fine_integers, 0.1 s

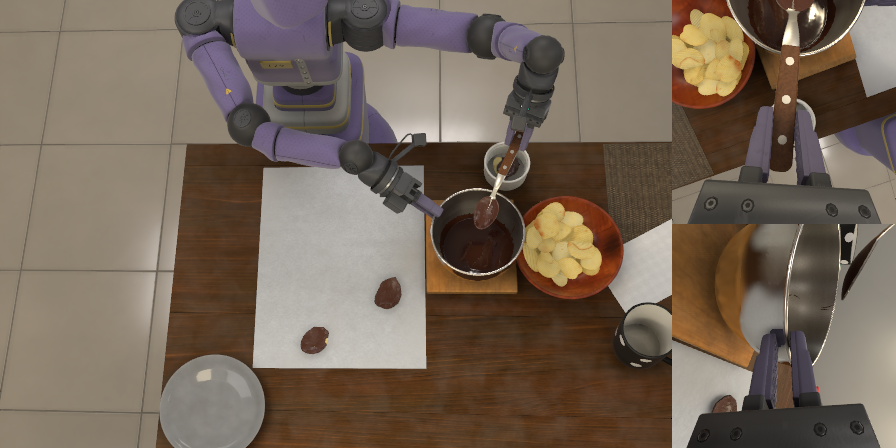R 445 296 121, 42 80 -43, 20 38 90, 10. L 349 443 218, 47 -18 -86, -44 -89 -5, 17. Camera 1113 272 1762, -36 -9 -93, -3 100 -8
44548,29571,12123,5896,23888,15097,1022,34877,44298,21752,28858,-6970,7941,1685

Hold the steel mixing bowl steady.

44597,29652,11765,5926,23951,15013,918,37709,43052,20567,29454,-6391,5840,17
